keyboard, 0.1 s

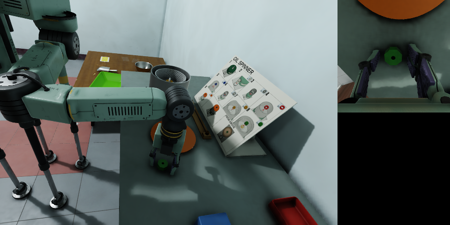R 66 484 364, 0 100 0, 98 0 -19, 58. Base. Camera 505, 10 59 80, 98 -17 0

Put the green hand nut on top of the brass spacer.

> r1 x34
